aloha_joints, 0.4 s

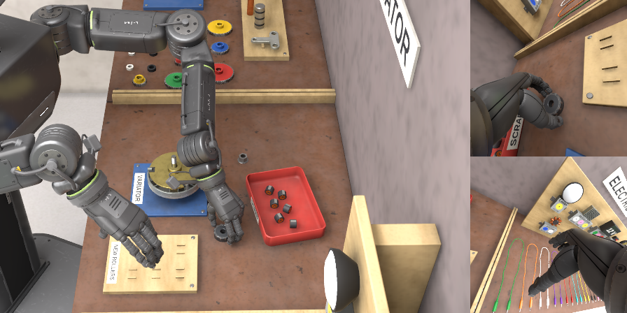R joints 141 54 -120 90 99 -72 32, 561 -308 342, 0 0 -100, 100 0 0, 81, tips 13 -10 103, 18 89 104, 3 90 105, -11 90 102, -24 88 86. L joints 92 25 -112 92 57 -45 60, 580 23 14, 0 0 -100, -90 43 0, 49, tips 13 -8 104, 20 -70 105, 6 -70 105, -8 -34 55, -18 -33 50. Torso joints 633. Base. Camera 979 -905 1235, -27 66 -70, 92 39 1
[1.613, 0.434, -1.948, 1.608, 1.003, -0.790, 1.051, 0.61, 0.013, -0.008, 0.104, 0.020, -0.070, 0.105, 0.006, -0.070, 0.105, -0.008, -0.034, 0.055, -0.018, -0.033, 0.050, 2.461, 0.941, -2.096, 1.568, 1.721, -1.249, 0.565, 1.00, 0.013, -0.010, 0.103, 0.018, 0.089, 0.104, 0.003, 0.090, 0.105, -0.011, 0.090, 0.102, -0.024, 0.088, 0.086, 0.633, 0.000, 0.000, 0.000]

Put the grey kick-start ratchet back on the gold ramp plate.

[1.611, 0.435, -1.948, 1.612, 0.998, -0.792, 1.056, 0.46, 0.013, -0.015, 0.104, 0.020, -0.063, 0.105, 0.006, -0.064, 0.105, -0.008, -0.034, 0.054, -0.017, -0.033, 0.050, 2.461, 0.941, -2.096, 1.568, 1.721, -1.249, 0.565, 1.00, 0.013, -0.010, 0.103, 0.018, 0.089, 0.104, 0.003, 0.090, 0.105, -0.011, 0.090, 0.102, -0.024, 0.088, 0.086, 0.633, 0.000, 0.000, 0.000]
